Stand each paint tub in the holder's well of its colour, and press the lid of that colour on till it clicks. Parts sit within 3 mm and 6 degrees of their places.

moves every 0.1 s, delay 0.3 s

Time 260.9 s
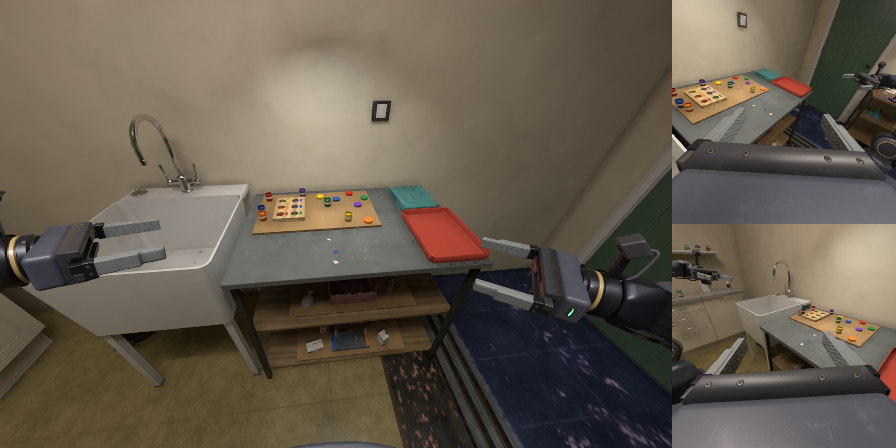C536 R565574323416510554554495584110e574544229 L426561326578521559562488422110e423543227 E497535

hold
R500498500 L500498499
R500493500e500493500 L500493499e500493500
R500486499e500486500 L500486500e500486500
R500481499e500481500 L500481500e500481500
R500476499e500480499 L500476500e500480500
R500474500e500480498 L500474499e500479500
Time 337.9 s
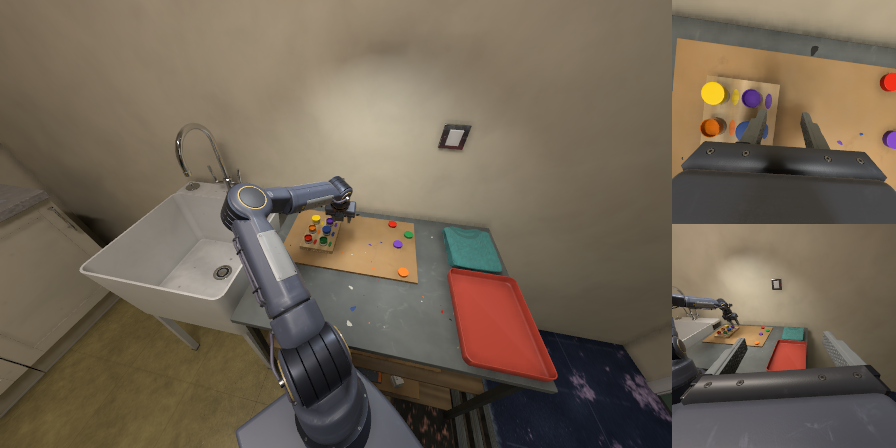C543 R615572222502510599600495498110e539541165 L512657424508591540598500480051e453581349 E556543

L550501510501508500500
L551501510501508500500
L551501511501508500500
L550500511501507499500
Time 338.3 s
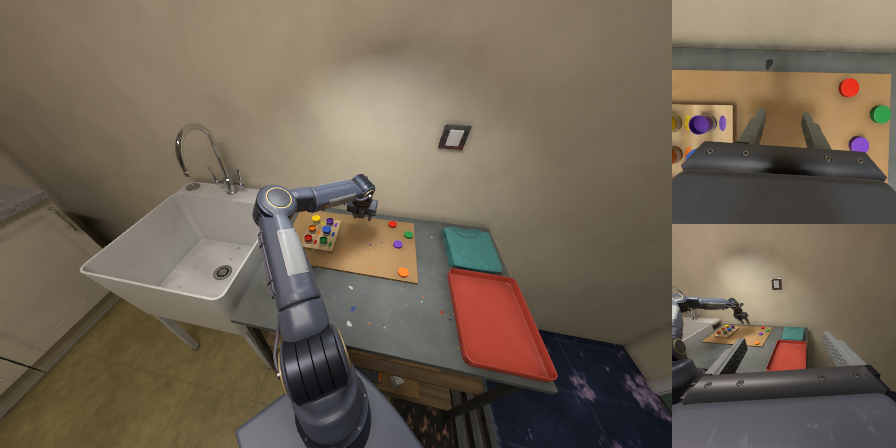C543 R615572222502510599600495498110e539541165 L534658429513591539595500469051e467589359 E556543

L546500509501506499500
L540500508501505500500
L529500506501503500500
L518500503501502500500
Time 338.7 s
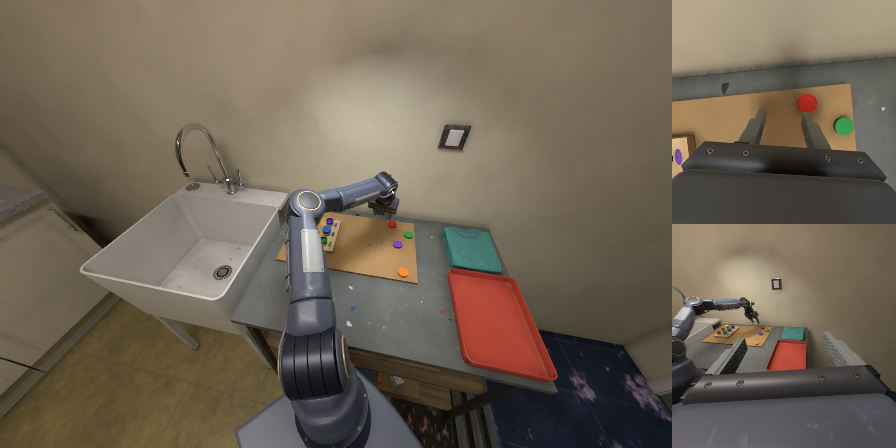C543 R615572222502510599600495498110e539541165 L556659434518591538591500459051e484596364 E556543

L507499501
hold
hold
hold
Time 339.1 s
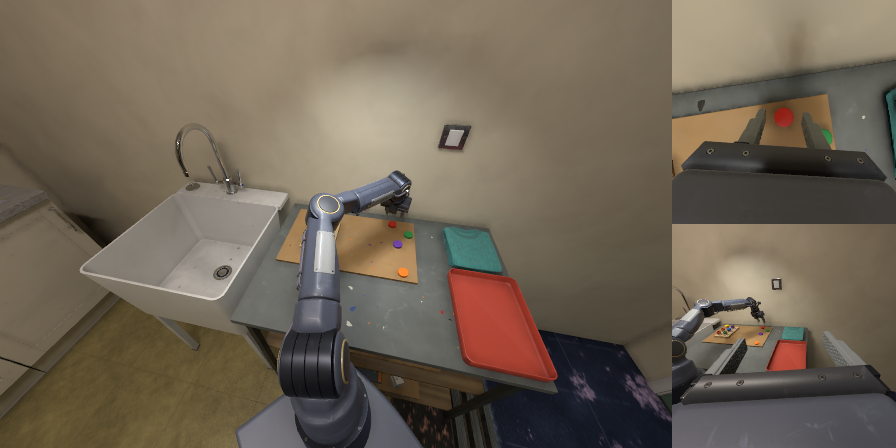C543 R615572222502510599600495498110e539541165 L565659436519591538590500456051e493599365 E556543

hold
hold
L499498499
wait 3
L500515499
L500529499
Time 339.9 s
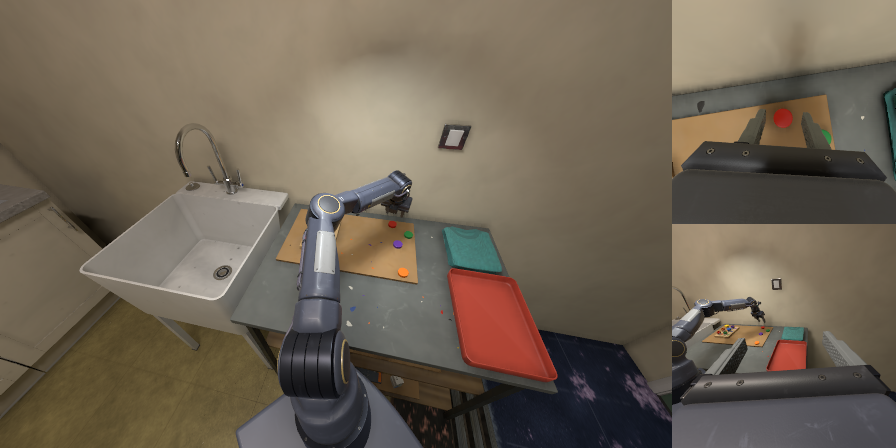C543 R615572222502510599600495498110e539541165 L565659436519590538590500456051e492599365 E556543

L499532499e500519504
L499525499
L499515499
L500506499500500500460
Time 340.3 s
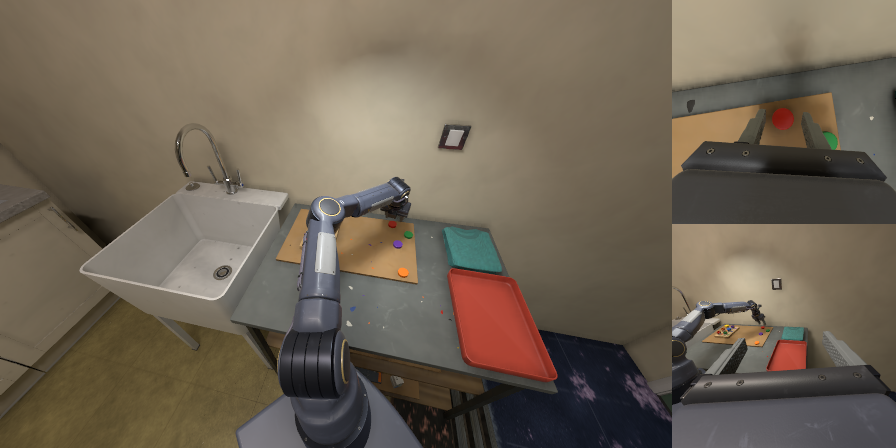C543 R615572222502510599600495498110e539541165 L565669436519590538590500456051e492604366 E556543

L500502499500500500460
L500501499500500500460
hold
L499499499500500500461
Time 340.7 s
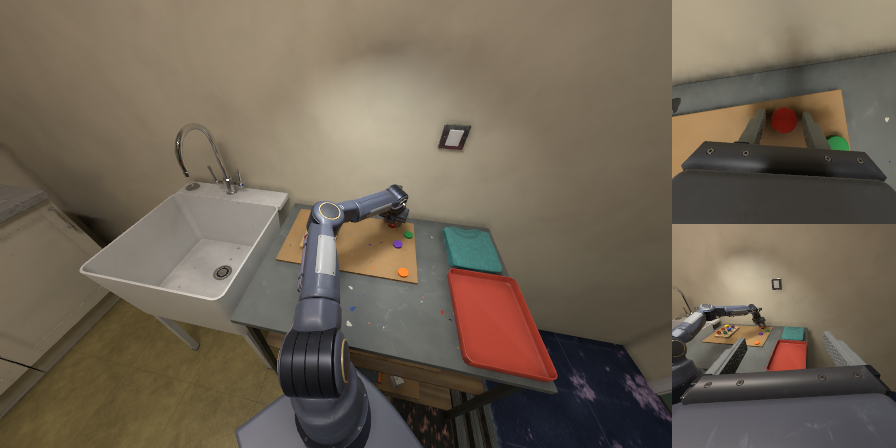C543 R615572222502510599600495498110e539541165 L565673436519591538590500456051e493607366 E556543

hold
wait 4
L496487497
L489475494
L475472489501498499500
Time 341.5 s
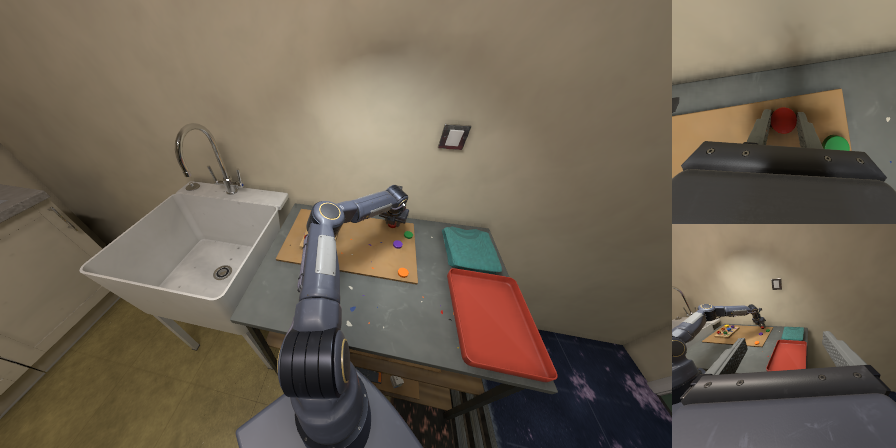C543 R615572222502510599600495498110e539541165 L565673436519591538590500456036e493607366 E556543

L462479484502496499500
L454486480503495499500
L452493479503494499500
L450496478503493499500e458476480
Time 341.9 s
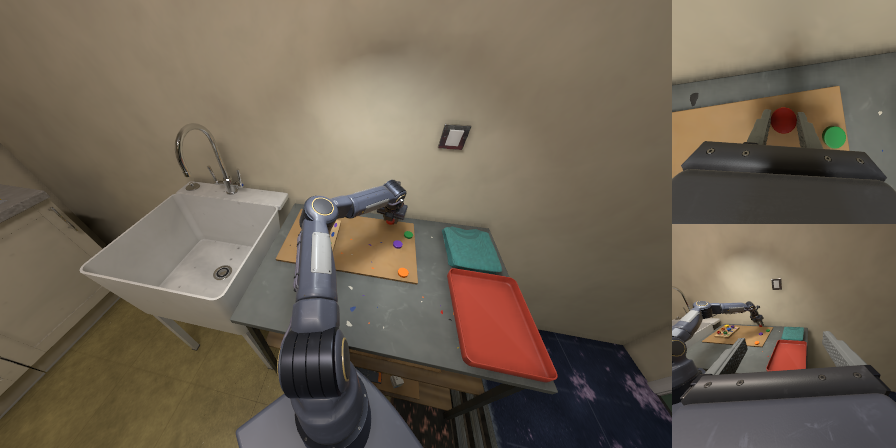C543 R615572222502510599600495498110e539541165 L557664432518590540591500458036e480597364 E556543

L451497478503493499500e462477478
L451496479504493499500e466475475
L450496479504492499500e469473472
L451496479504492499500e474474470
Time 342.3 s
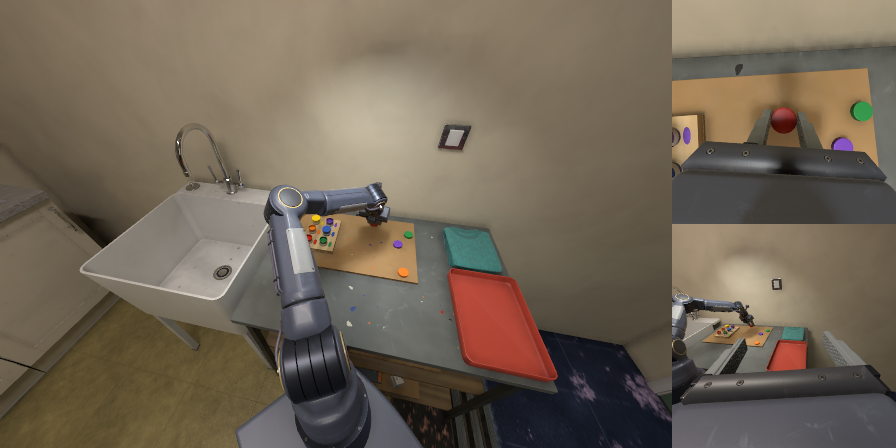C543 R615572222502510599600495498110e539541165 L537661424516587546594501467036e462585356 E556543

L451496479504493500500e478474468
L451496479504493500500e481474467
L452496479504493499500e484475466
L452497479504493499500e487476465
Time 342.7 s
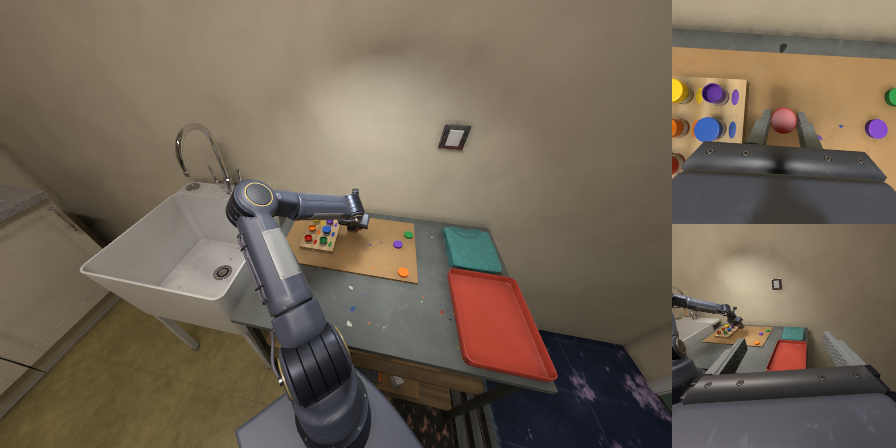C543 R615572223502510599600495498110e539541165 L515660415511584553598501478036e450573342 E556543

L451497479504493499500e491478465
L451496479503494499500
L453496480503495499500e504475468
L464498484502496500500e511478477
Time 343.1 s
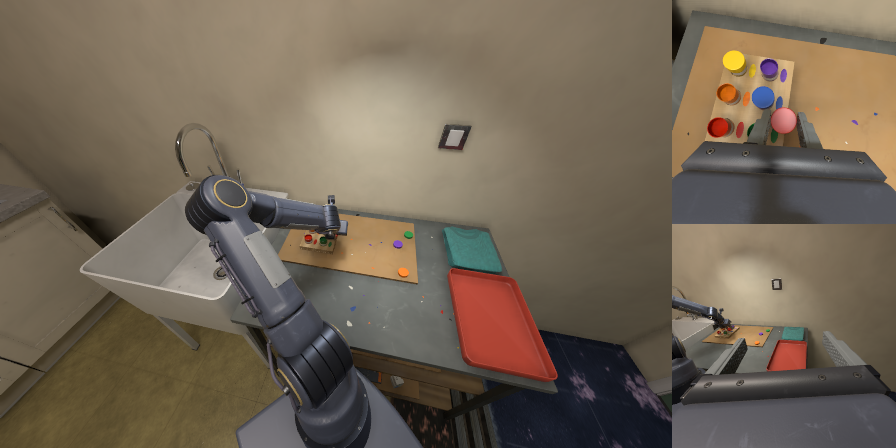C543 R615572223502510599600495498110e539541165 L494659406506580559599501488036e444563327 E556543

L474499488501497500500e510485485
L483499493501498500500e507491491
L491499497
hold
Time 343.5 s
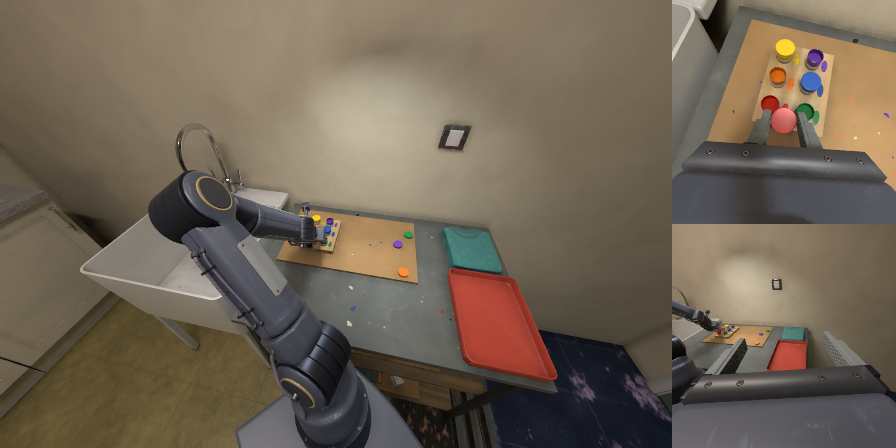C543 R615572223502510599600495498110e539541165 L476657399503578563600500495036e447554316 E556543

hold
hold
hold
hold
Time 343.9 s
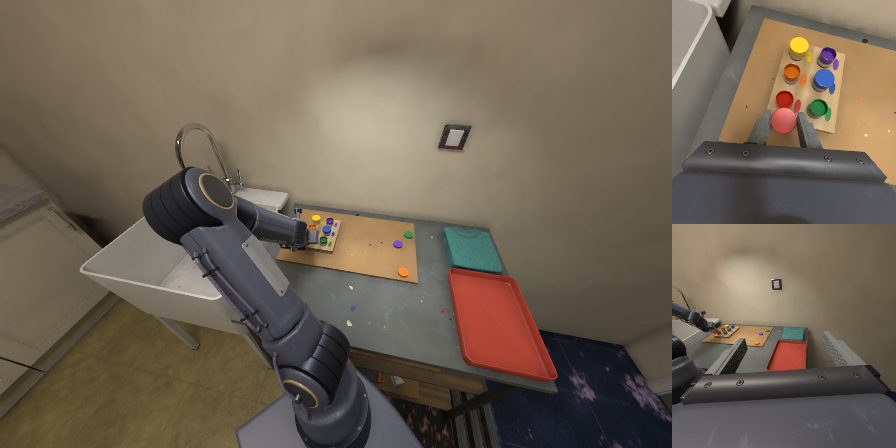C543 R615572223502510599600495498110e539541165 L472657398502578563600500496036e448553315 E556543

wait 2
L501503509e504502509
L502505518e506505517
L502507519
L500508515
L499506511
L500504508
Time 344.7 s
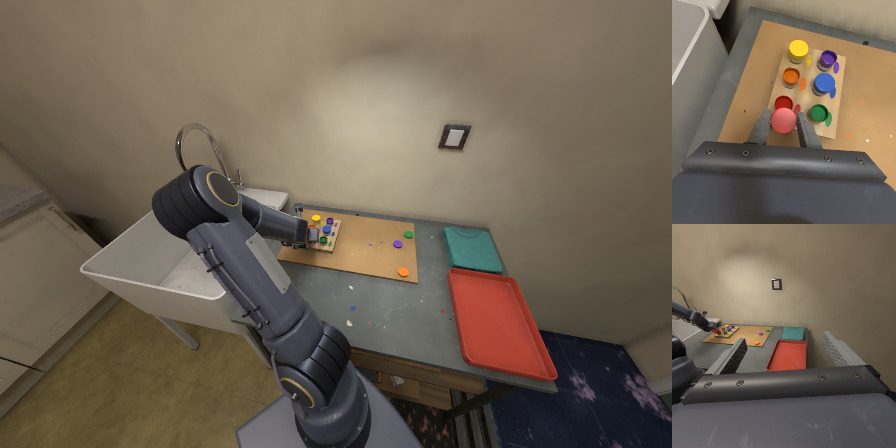C543 R615572223502510599600495498110e539541165 L473659403503578563600500496036e448555321 E556543

L500502505
L500501503499500500500e498503503
L500502501495500500500e510496505
L499501502492500501500e519492506
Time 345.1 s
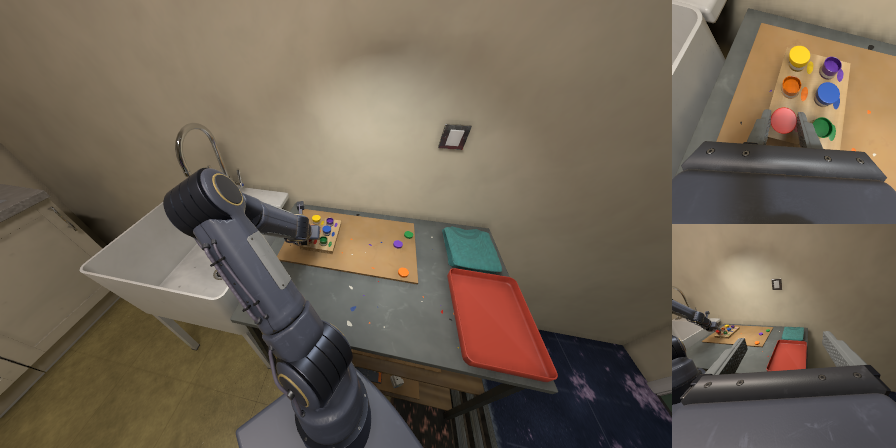C543 R615572223502510599600495498110e539541165 L473662407503578563600500496036e447558324 E556543

L500499502491500501500
L500501501488499500500
L501503500485500500500
L501504498490501500500e491510506
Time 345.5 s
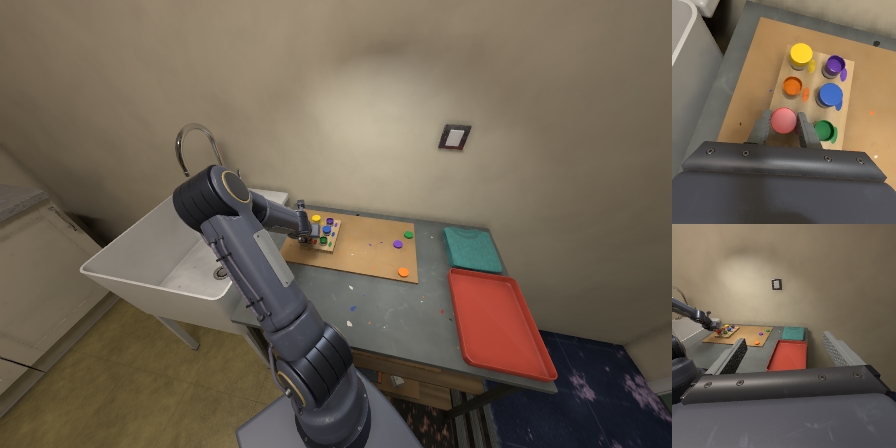C543 R615572223502510599600495498110e539541165 L473662408502582557600501496036e451557326 E556543

L501504497e499503503
L501502498499500500500e501500501
hold
L500501499
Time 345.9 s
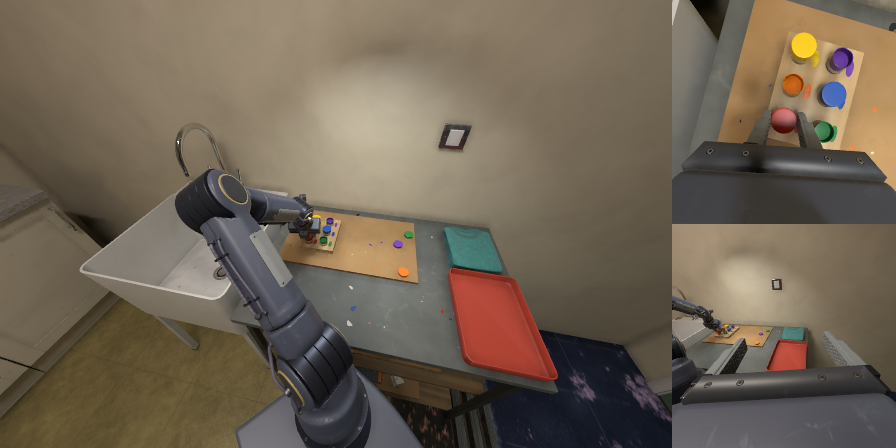C543 R615571222502510599600495498110e540541165 L473664408501590543600500496036e448561328 E556543

hold
L500501499500500500510
L500501499500500500508
hold
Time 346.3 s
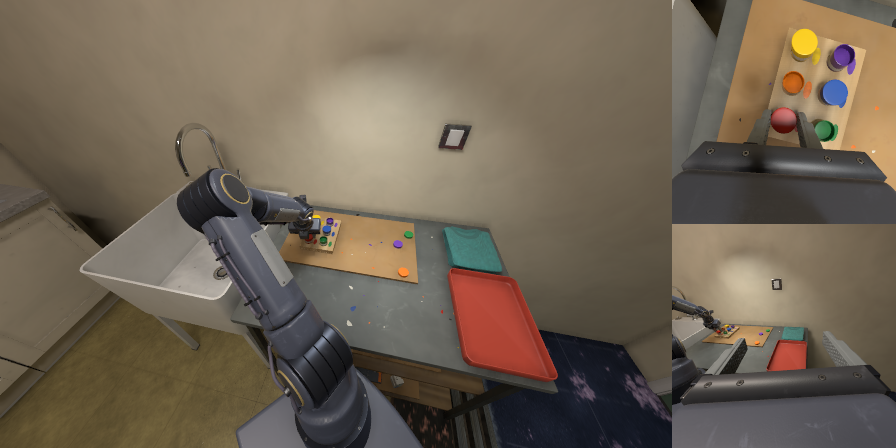C543 R615572223502510599600495498110e539541165 L473664408501591542600500496036e448561328 E556543

hold
L500497500
L500491502
L501485503
L501488502
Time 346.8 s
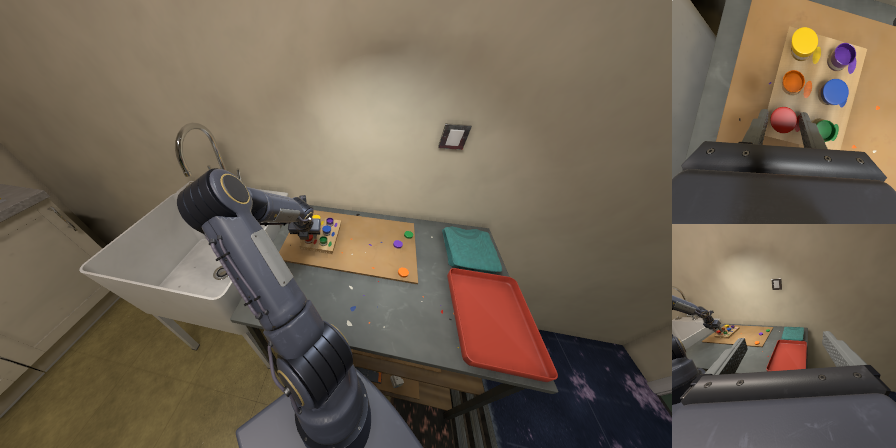C543 R615571223502510599600495498110e539541165 L473664408501591542600500496044e448561328 E556543

L500494500
hold
hold
L500500500500500500471
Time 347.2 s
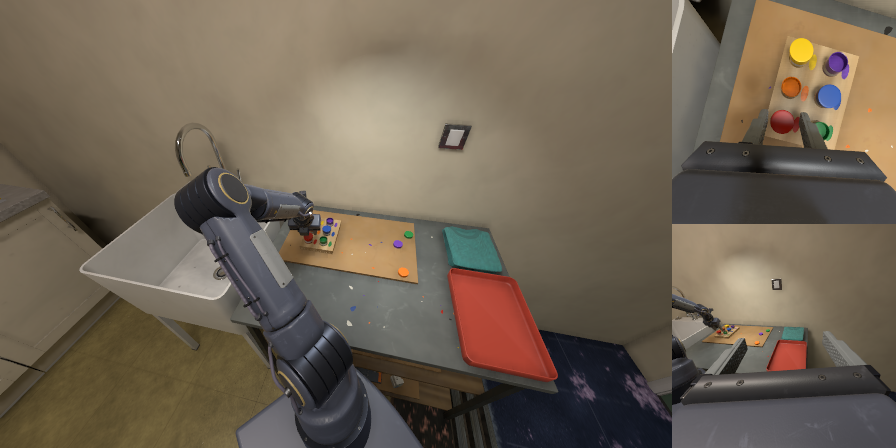C543 R615571223502510599600495498110e539541165 L473660409501591542600500496044e448559327 E556543

hold
hold
hold
hold
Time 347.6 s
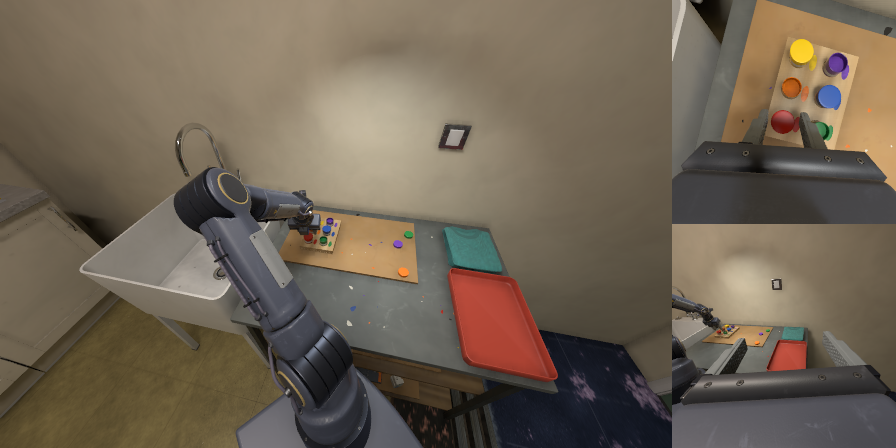C543 R615571223502510599600495498110e539541165 L473660409501591542600500496035e448559327 E556543

hold
L500500499
L500504499
L500508499
L500512499
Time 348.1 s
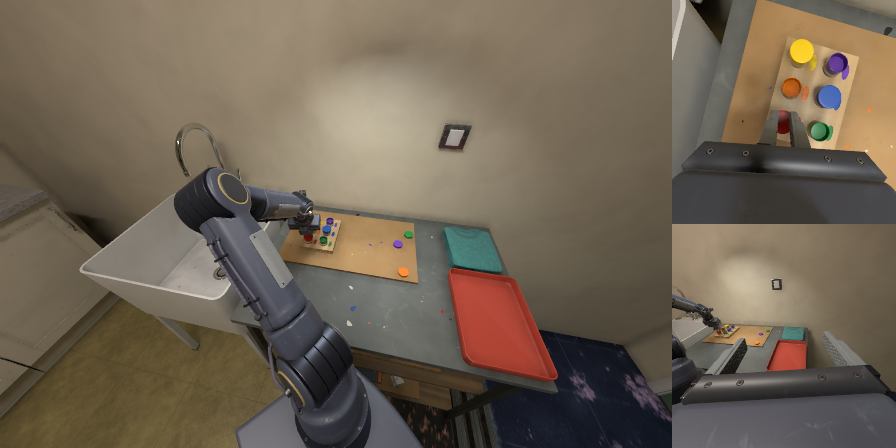C543 R615571223502510599600495498110e539541165 L473660409501591542600500496015e448559327 E556543

L500514499
L500518498
L500521498
L500522498
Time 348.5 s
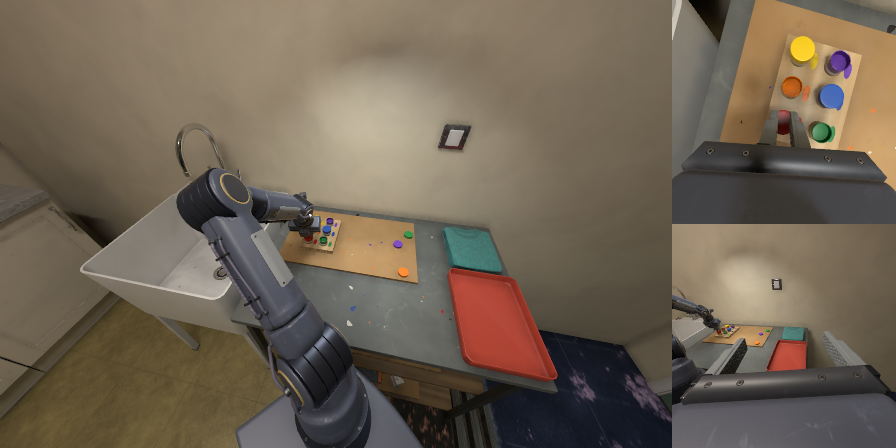C543 R615572223502510599600495498110e539541166 L473662410501590543600501496015e448560329 E556543

hold
hold
hold
L499509499
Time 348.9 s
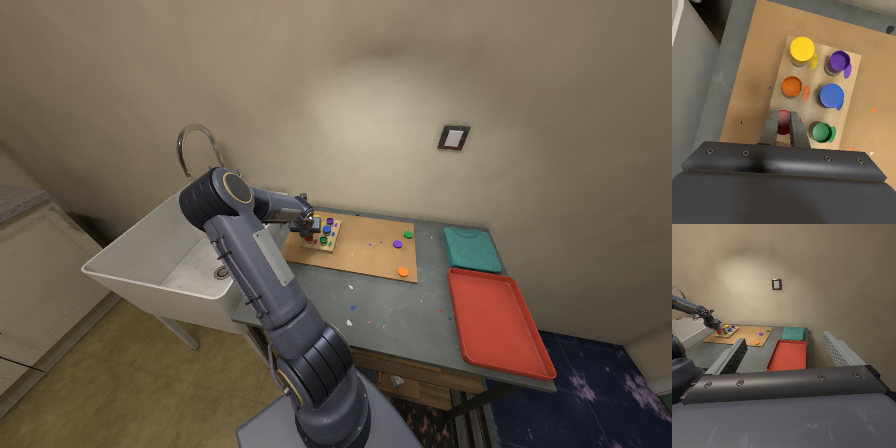C543 R615572223502510599600495498110e539541167 L473662411501589545600501496015e449560330 E556543

L502498499497500499536
L514489501498501499500
L530482503499503499500
L543485504500504500500
L551494505500506500500
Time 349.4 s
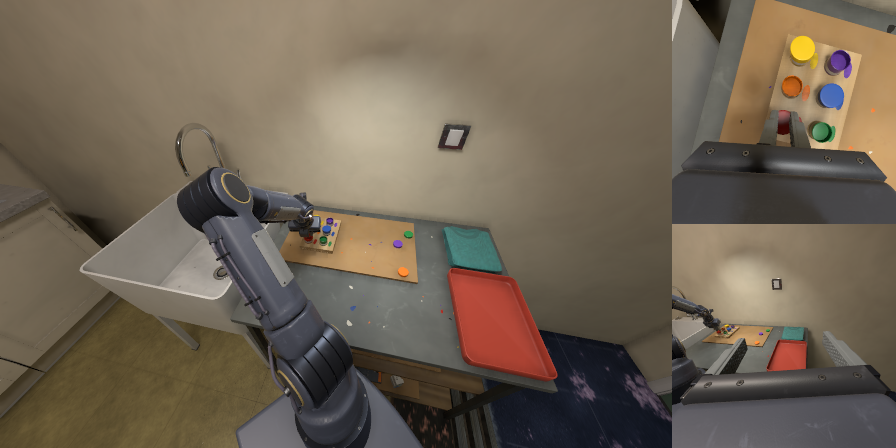C543 R615571223502510599600495498110e539541165 L474661409501590543600501496015e450559327 E556543

L556499505500508500500e511510522
L554500505500508500500
L554500506500508500500
L556501505500509500500
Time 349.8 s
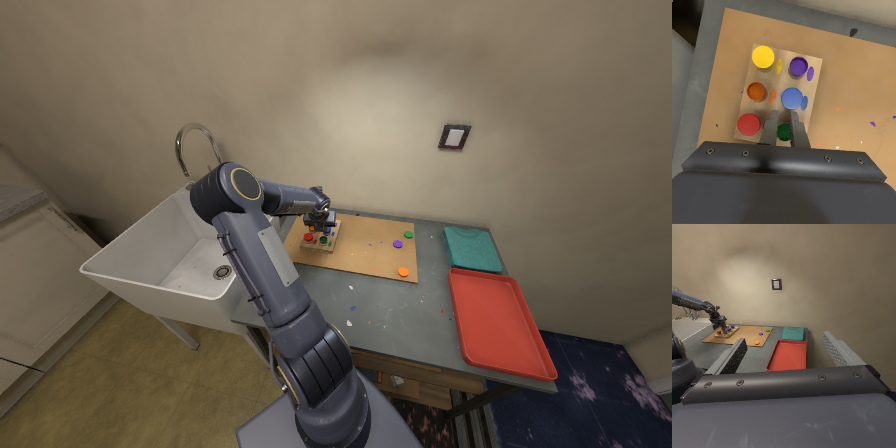C543 R615571223502510599600495498110e539541165 L494657411505591542599500488024e455560334 E556543

L556501505500510500500
L556501505500510500500
L554501505500510500500
L556500505500510500500
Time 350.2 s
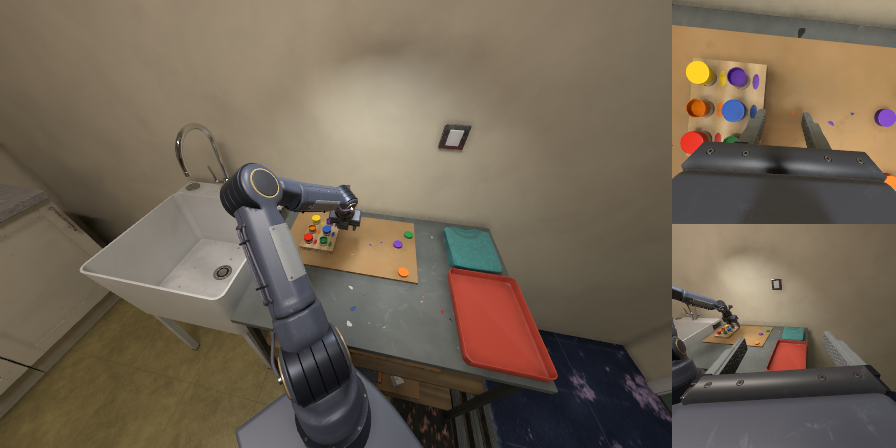C543 R615572222502510599600495498110e539541165 L518657413510591541597500475051e462567344 E556543

L556500505500510500500e527524523
L554501505500509499500
L555501505500509499500
L553500505500508500500
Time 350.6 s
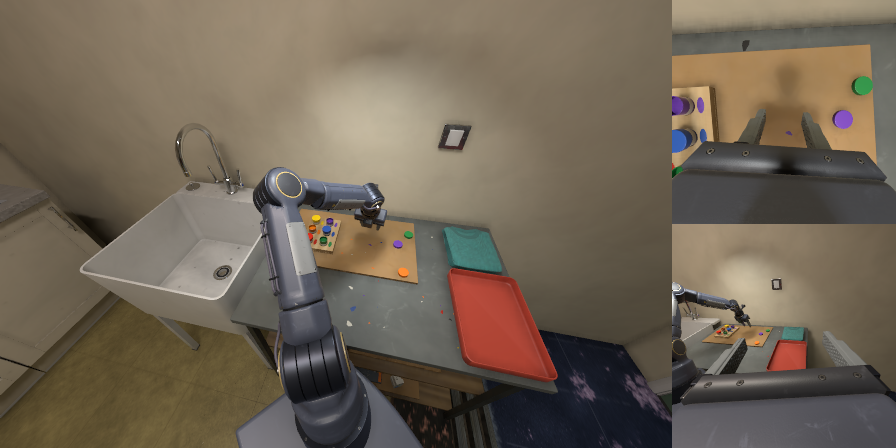C543 R615572222502510599600495498110e539541165 L542658415516591538592501461051e474576354 E556543

L553500504500507500500
L547500504501505500500
L534500503501504499500
L521499501
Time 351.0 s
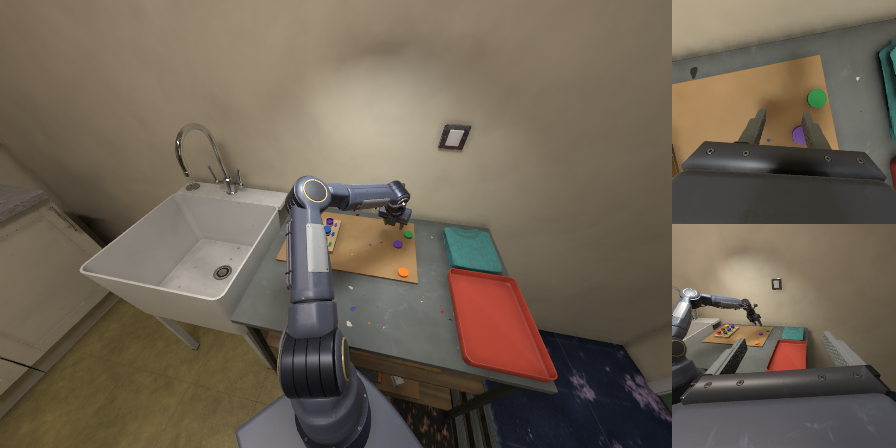C543 R615572222502510599600495498110e539541165 L566659418521591535586500450051e490586361 E556543

L509499501500501500500
hold
L499499500
hold
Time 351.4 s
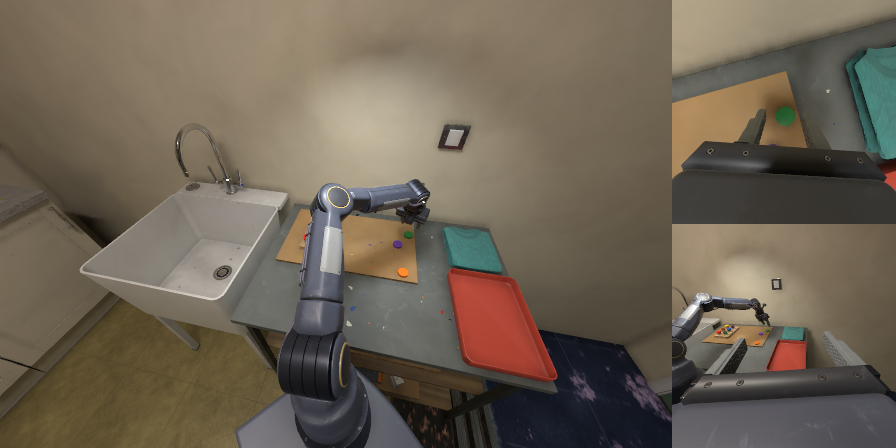C543 R615572222502510599600495498110e539541165 L579659419523591534584500445051e499590362 E556543

hold
hold
L499499499
L498499499
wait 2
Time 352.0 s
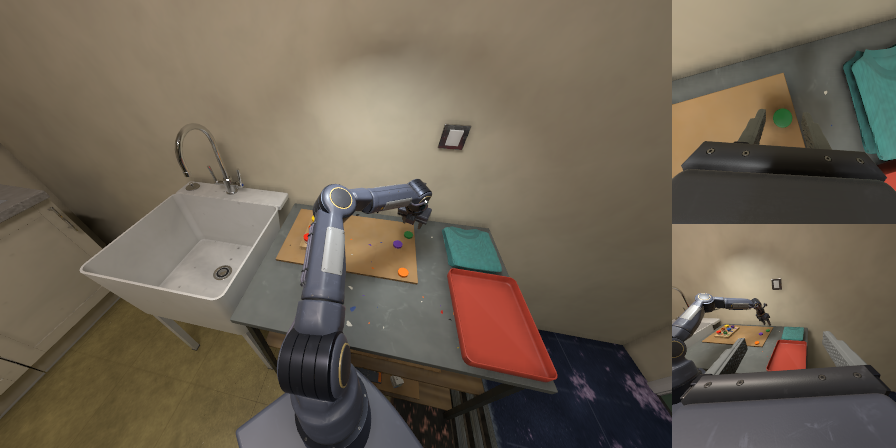C543 R615572222502510599600495498110e539541165 L579659419522591534584500445051e499590362 E556543

hold
L500514499
L500528498
L500531499
L500525499
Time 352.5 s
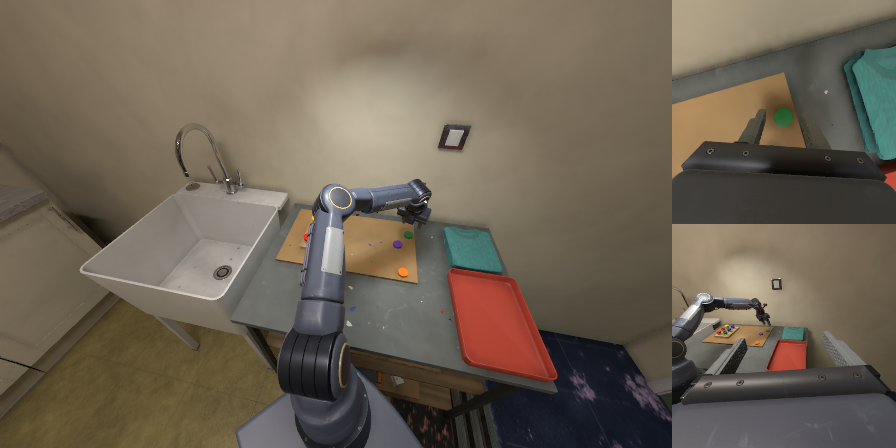C543 R615572222502510599600495498110e539541165 L579660419523591534584500445051e499591362 E556543

L499516499
L500506499500500500460
L500501499500500500460
L500500499500500500460
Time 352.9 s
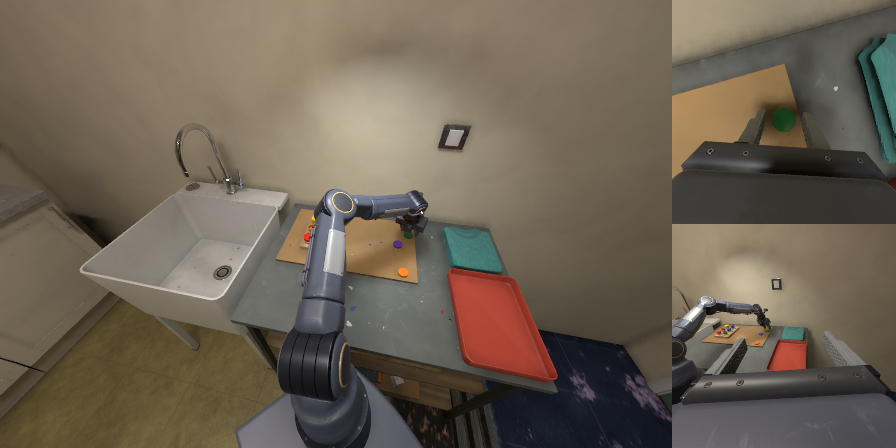C543 R615572222502510599600495498110e539541165 L579672419522591534584500445051e499596364 E556543

L499500499
hold
hold
L500499499500500500460
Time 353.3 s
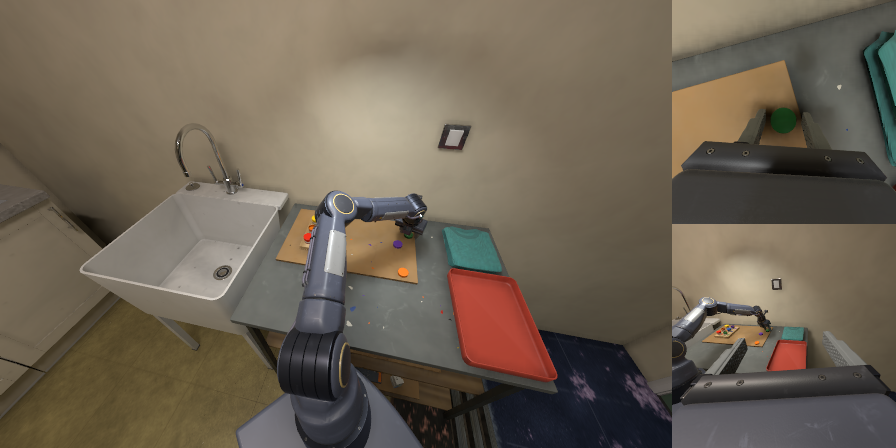C543 R615572222502510599600495498110e539541165 L579673419522591534584500445051e500597364 E556543

hold
hold
hold
L495487499
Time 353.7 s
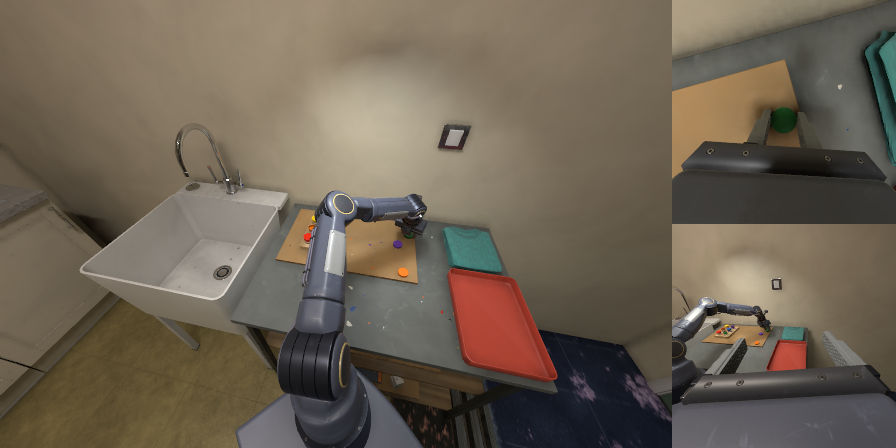C543 R615572222502510599600495498110e539541165 L579673419522591534584500445036e500597364 E556543

L489476497
L475474492501498499500
L462479489503496499500
L454486487503495499500e460472488
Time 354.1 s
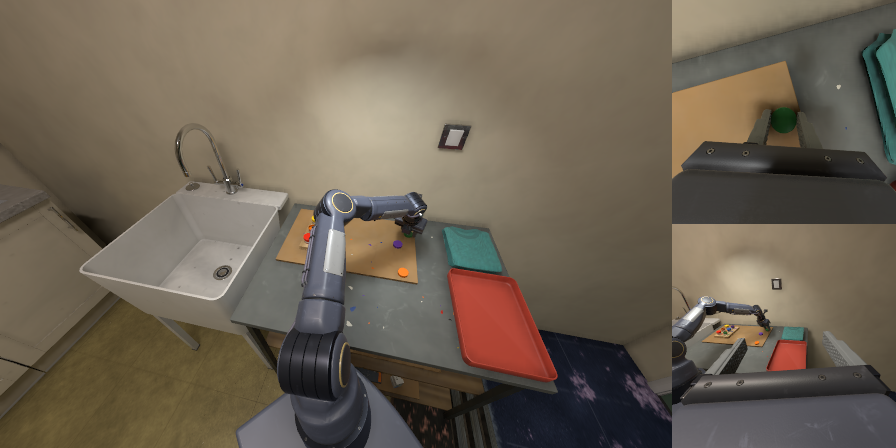C543 R615572222502510599600495498110e539541165 L577668418522591534584500445036e497593363 E556543

L450492486503494499500
L450496486503493499500
L450496486503493499500
L449496486504493498500
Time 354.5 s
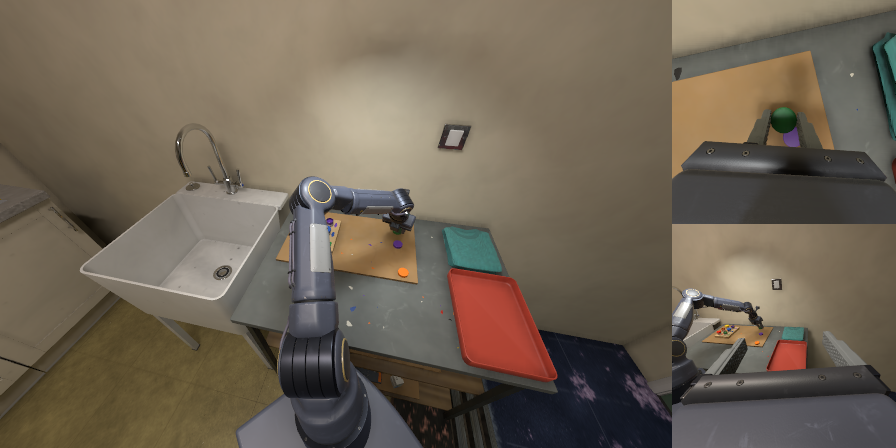C543 R615572222502510599600495498110e539541165 L559662413521589540588501452036e481580358 E556543

L449496486504492498500
L451496485504492499500e480475472
L450496486504492499500e482476471
L450496486504493498500
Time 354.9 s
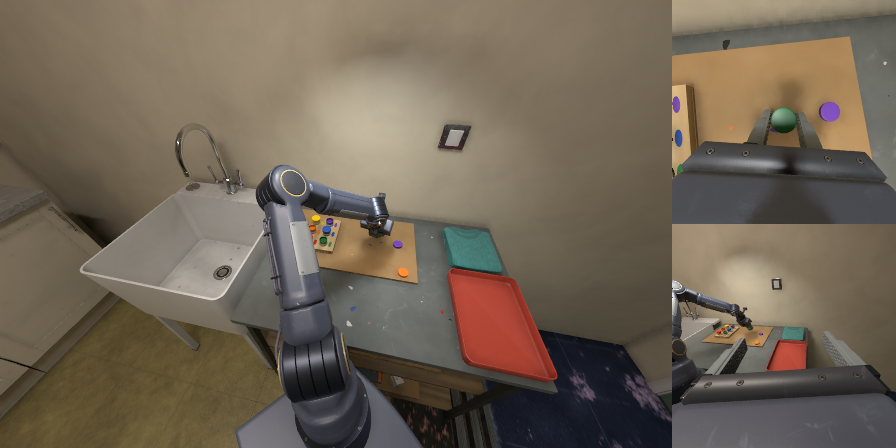C543 R615572223502510599600495498110e539541165 L537661408519586548592501462036e469567347 E556543

L449496486504493499500
L450497486504493499500
L451497487503493499500
L451497486503493499500
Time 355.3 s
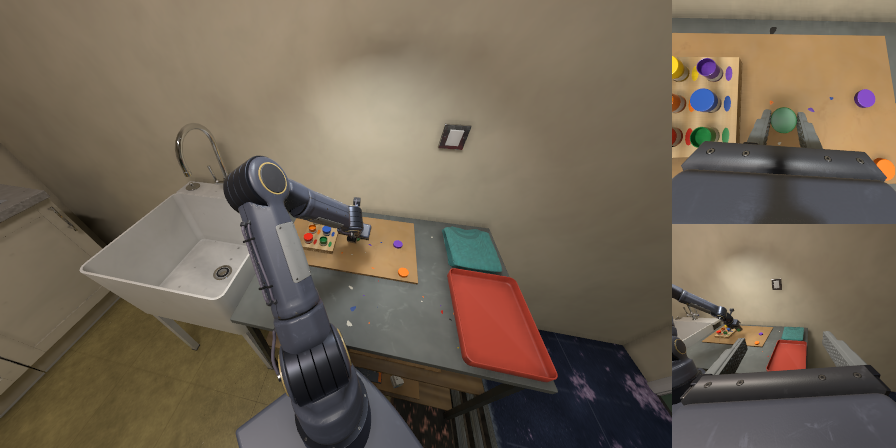C543 R615572223502510599600495498110e539541165 L515659402515582555596501472036e463556334 E556543

L455497487503495499500
L463497489502496499500
L474498492501497499500
L485499495
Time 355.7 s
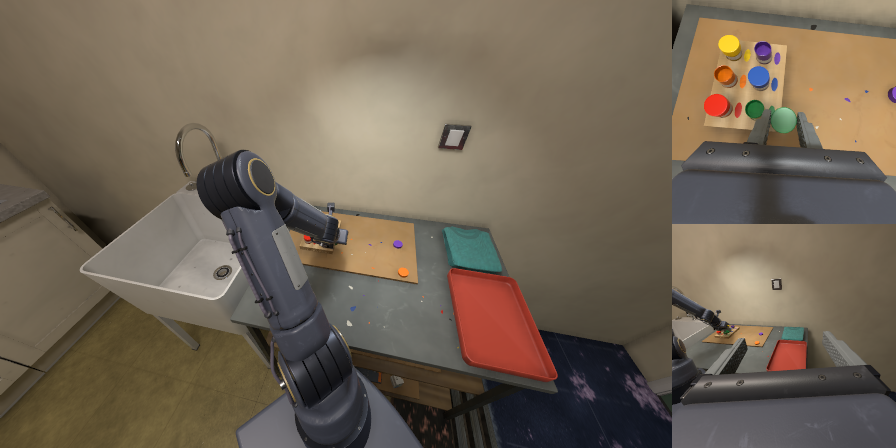C543 R615572223502510599600495498110e539541165 L495658396511579560598500481036e461549322 E556543

L492499498
hold
hold
hold
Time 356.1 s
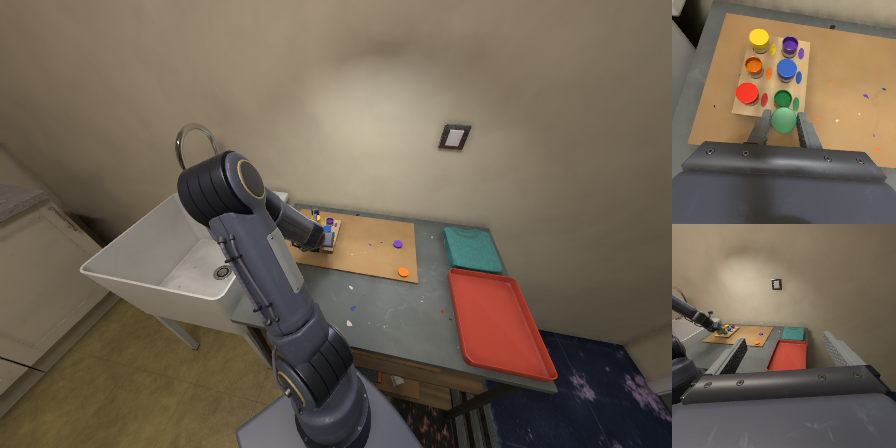C543 R615572223502510599600495498110e539541165 L487657394510579561599500484036e459548318 E556543

L499500500
L499500501
L501502509
L503504517
L503507519e492513516
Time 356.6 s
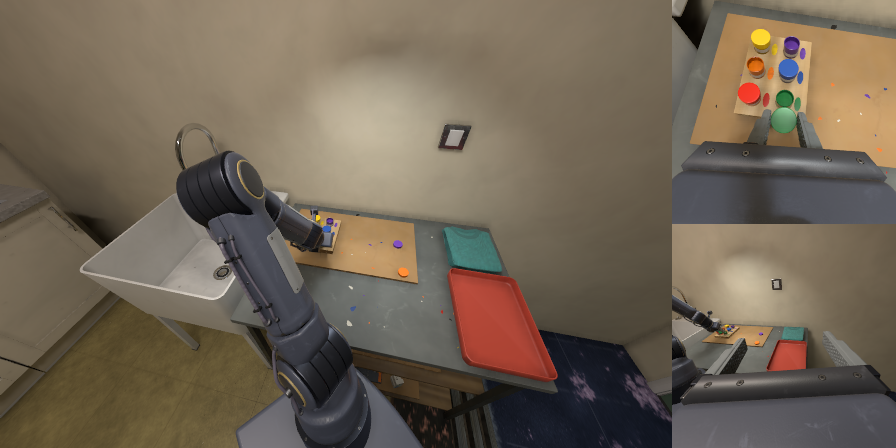C543 R615572223502510599600495498110e539541165 L486657394510579561599500484036e459548318 E556543

L503508515e490514515
L501506511e493511512
L501503508501500500500e498506508
L501502505e500504505
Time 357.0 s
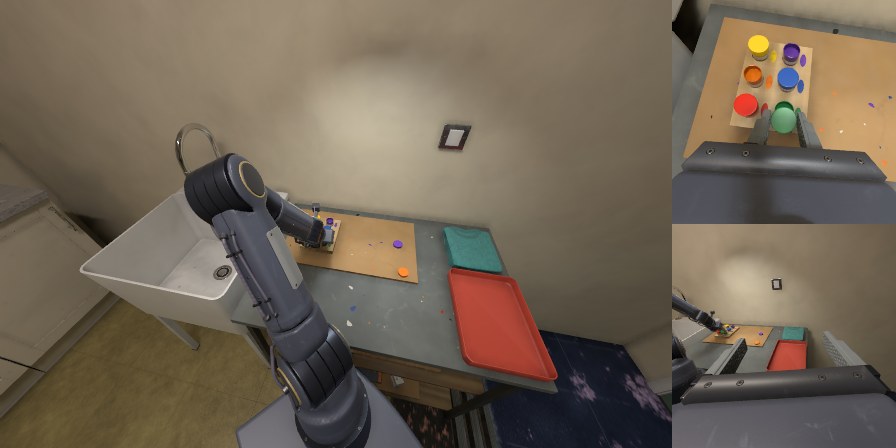C543 R615572222502510599600495498110e539541165 L488660402510579561599500484036e457553324 E556543

L501501503500500500500e502502503
L500502500496500501500e511497503
L500501500495500501500e520492503
L499499501495500501500e520492502
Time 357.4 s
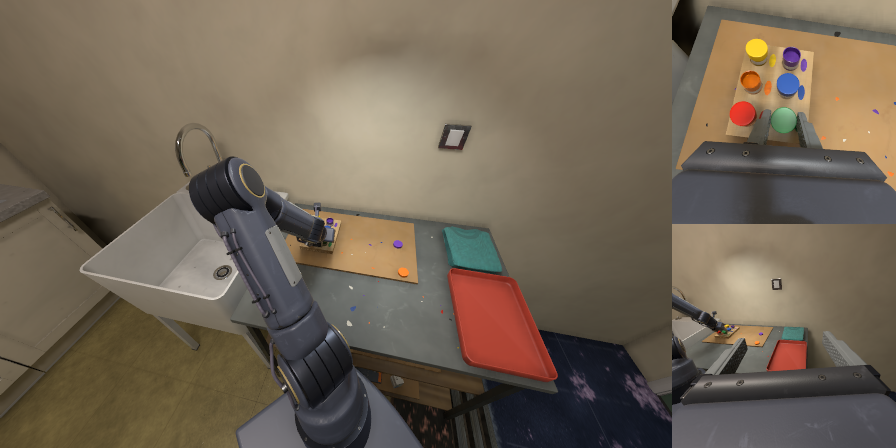C543 R615572223502510599600495498110e539541165 L488662404510579561599500484036e457554327 E556543

L499498501495499501500
L499500501493499502500e505500503
L499502501488500502500
L501503499486501501500
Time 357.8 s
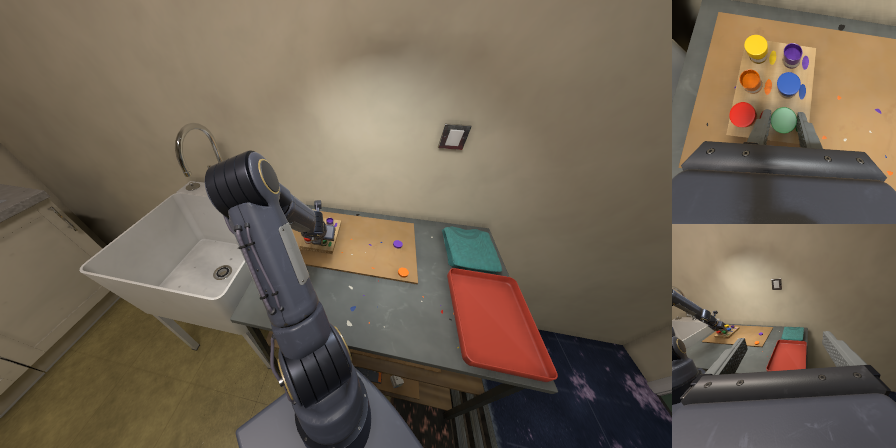C543 R615572223502510599600495498110e539541165 L488662405508583555599500485036e463552328 E556543

L501504498491501500500
L501504498
hold
hold
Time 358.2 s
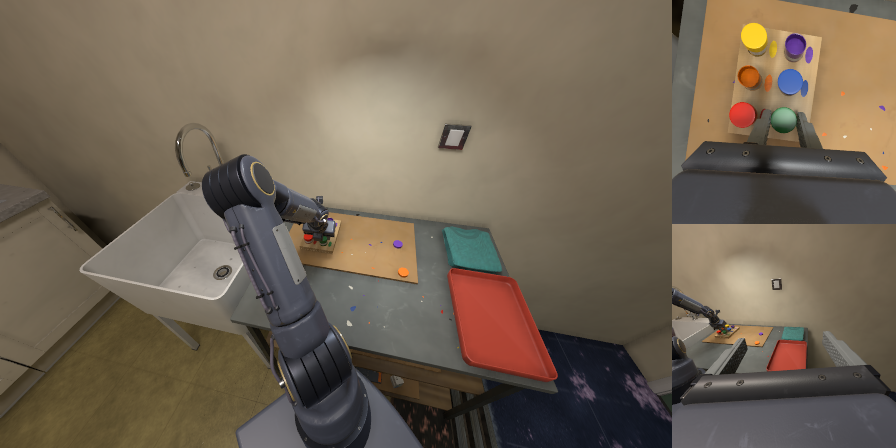C543 R615572222502510599600495498110e540541165 L488664405507591541599500484036e459556330 E556543

hold
L500500499500500500510
L500500499500500500509
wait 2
L500497500
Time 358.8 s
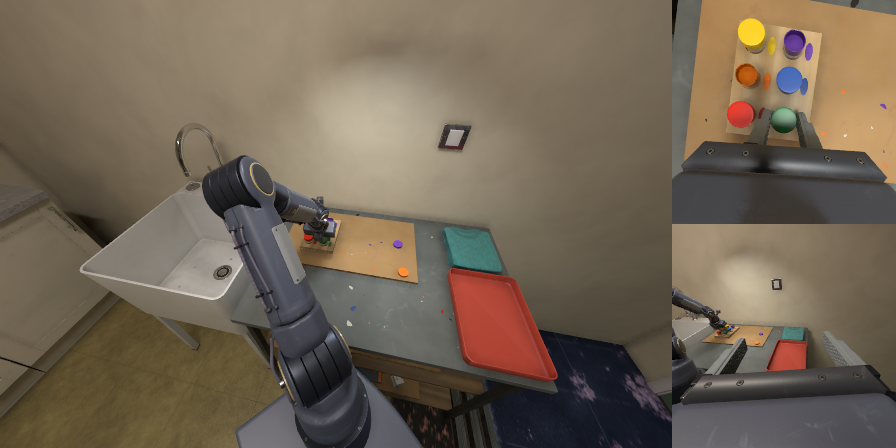C543 R615572223502510599600495498110e539541165 L488664405507591541599500484036e459556331 E556543

L500490502
L500485504
L500489502
L499496500
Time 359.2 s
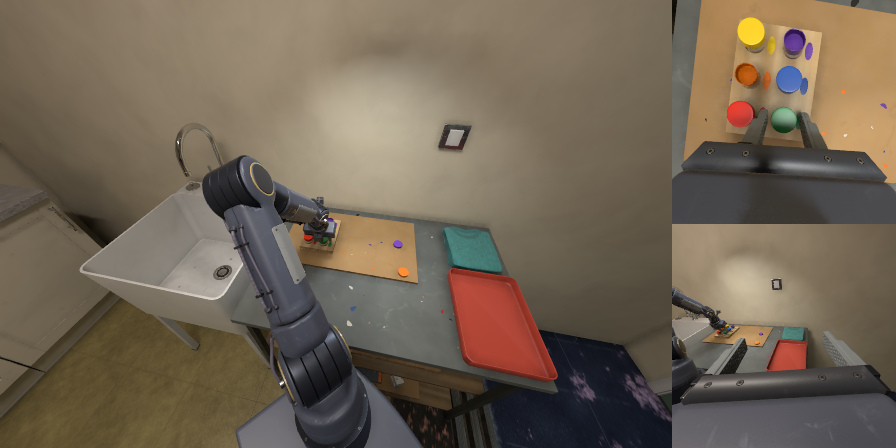C543 R615572223502510599600495498110e539541165 L488663405507591541599500484045e459555330 E556543

hold
hold
L500499500500500500471
hold
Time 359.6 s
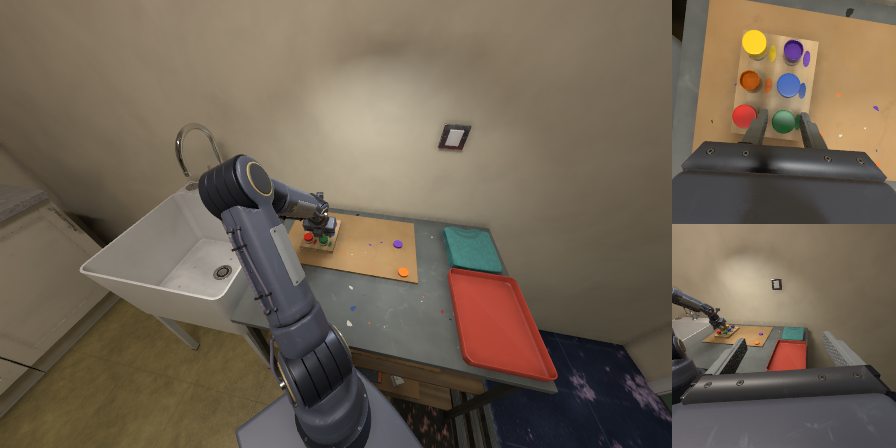C543 R615572223502510599600495498110e539541165 L488660406507591541599500484045e459554329 E556543

hold
L500500499
hold
hold
hold
